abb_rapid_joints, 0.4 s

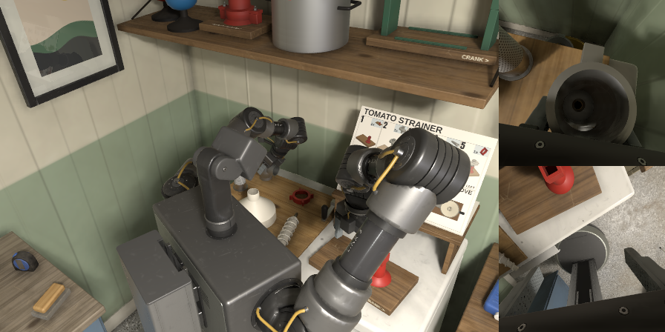R joints 148 9 -124 126 -39 35 -154, 376 -91 275, 0 0 -100, 0 -100 0, 110. L joints 99 32 -143 52 -76 9 38, 568 609 59, -17 52 -84, 95 32 0, 56. Torso joints 731. Base. Camera -235 -622 1076, 42 71 -56, 84 -54 -6
T_ROB_R: MoveAbsJ [148.1,9.5,-123.7,126.4,-38.9,34.9,-154.2], vmax, fine, tool0;
T_ROB_R: g_MoveTo 110.0;
T_ROB_L: MoveAbsJ [98.9,32.1,-143.3,52.2,-76.0,9.1,37.7], vmax, fine, tool0;
T_ROB_L: g_MoveTo 55.8;
Set_torso [730.9];
Set_base [0.0,0.0,0.0];

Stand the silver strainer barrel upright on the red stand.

T_ROB_R: MoveAbsJ [148.4,11.2,-124.5,127.5,-39.4,34.5,-155.4], vmax, fine, tool0;
T_ROB_L: MoveAbsJ [100.5,32.7,-142.8,53.8,-77.1,8.9,37.8], vmax, fine, tool0;
T_ROB_L: g_MoveTo 45.8;
